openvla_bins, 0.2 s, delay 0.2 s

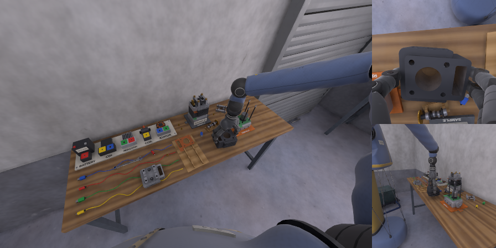R 253 81 897, 1 68 73, -96 20 -18, 120, tips 0 -73 177, 15 70 178, -15 69 178. Base. Head -4 47. Camera 809, -1 -67 -74

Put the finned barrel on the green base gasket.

138 93 111 128 125 124 176 128 128 128 128 128 128 128 128 128 128 128 128 128 128
